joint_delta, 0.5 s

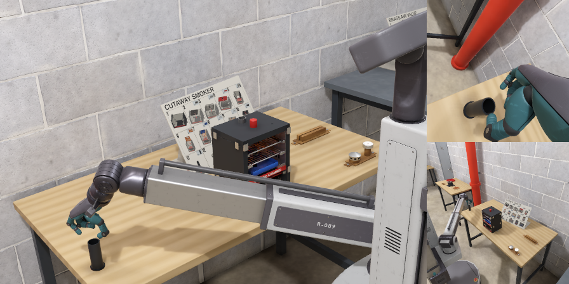R joints -48 102 280 -16 -72 17, 634 599 102, 1 -12 -99, 87 49 -6, 31, tips 15 13 110, 15 83 111, 6 36 87, -9 31 78, -18 32 70. Torso joints 448. Base. Camera -634 1067 959, 74 -53 -41, -60 -80 -6

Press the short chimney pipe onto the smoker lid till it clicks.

R499474483498523509486t502509494i502491495m500500499r500500499l500500501 B500500500
